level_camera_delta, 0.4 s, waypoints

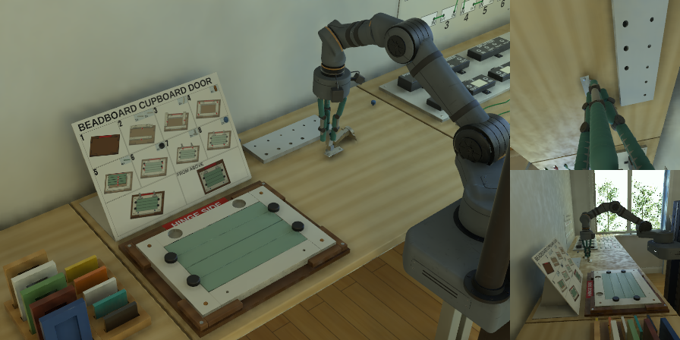R 205 1065 1671, -1 100 0, -93 0 37, 18. Base. Camera 1906, 0 58 82, 100 0 0

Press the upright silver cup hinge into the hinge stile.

R472470469500501500492 B500499500
